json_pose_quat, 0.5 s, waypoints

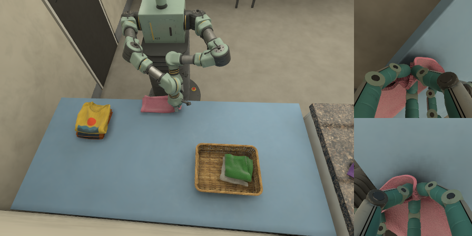R 528 112 842, -9 4 -100, 56 -83 -8, 4, tips 0 -6 147, 9 8 147, -10 8 144. L 445 105 845, 45 9 -89, 24 94 22, 5, tips 0 6 147, 9 -7 147, -11 -9 147. Base. Camera 1166 228 1835, -49 -10 -87, -8 99 -7
{"right": {"position": [0.528, 0.112, 0.842], "rotation": [0.031, -0.955, -0.292, 0.037], "gripper": 0.004, "thumb": [0.000, -0.006, 0.147], "index": [0.009, 0.008, 0.147], "middle": [-0.010, 0.008, 0.144]}, "left": {"position": [0.445, 0.105, 0.845], "rotation": [0.223, 0.144, 0.961, 0.083], "gripper": 0.005, "thumb": [0.000, 0.006, 0.147], "index": [0.009, -0.007, 0.147], "middle": [-0.011, -0.009, 0.147]}, "base": [0.000, 0.000, 0.000]}

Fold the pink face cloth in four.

{"right": {"position": [0.531, 0.128, 0.844], "rotation": [0.024, -0.955, -0.292, 0.056], "gripper": 0.039, "thumb": [0.000, 0.026, 0.122], "index": [-0.028, -0.016, 0.109], "middle": [0.021, -0.012, 0.116]}, "left": {"position": [0.445, 0.123, 0.847], "rotation": [0.216, 0.151, 0.963, 0.055], "gripper": 0.045, "thumb": [0.000, -0.028, 0.122], "index": [-0.029, 0.017, 0.109], "middle": [0.026, 0.016, 0.111]}, "base": [0.001, 0.000, 0.000]}
